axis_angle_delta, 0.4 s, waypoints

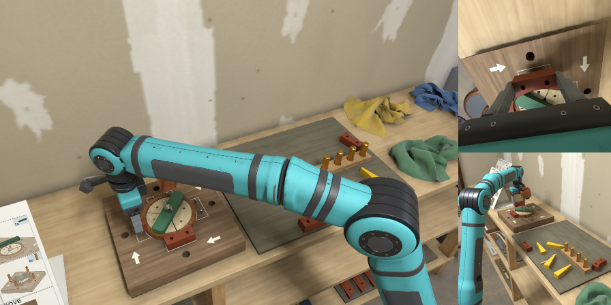R 406 718 964, 0 0 -100, 95 32 0, 75. Camera -212 538 1710, 74 -8 -67, -11 -99 -1

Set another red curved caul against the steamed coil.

position: 0.0 -0.2 -1.2; gripper: 6.5
